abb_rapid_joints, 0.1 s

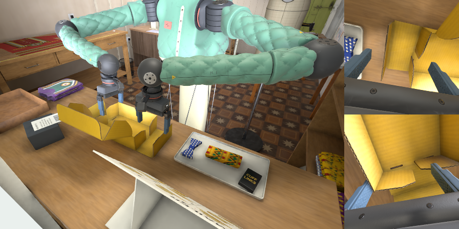R joints 81 26 -95 112 69 -82 -13, 675 55 917, 17 3 -99, 97 18 17, 107. L joints 78 65 -86 117 83 -83 63, 675 336 967, 2 -5 -100, 18 -98 5, 110. Torso joints 719. Base. Camera 1024 727 1390, -62 -52 -59, -65 76 0
T_ROB_R: MoveAbsJ [80.7,26.2,-95.4,111.7,68.6,-81.8,-13.0], vmax, fine, tool0;
T_ROB_R: g_MoveTo 106.8;
T_ROB_L: MoveAbsJ [78.5,64.8,-86.3,117.3,82.8,-83.2,62.8], vmax, fine, tool0;
T_ROB_L: g_MoveTo 110.0;
Set_torso [718.9];
Set_base [0.0,0.0,0.0];

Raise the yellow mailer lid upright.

T_ROB_R: MoveAbsJ [80.1,26.0,-95.6,110.7,69.9,-81.8,-13.8], vmax, fine, tool0;
T_ROB_L: MoveAbsJ [76.8,64.2,-87.4,116.1,81.7,-81.2,61.9], vmax, fine, tool0;
Set_torso [722.1];
Set_base [0.2,0.0,0.0];
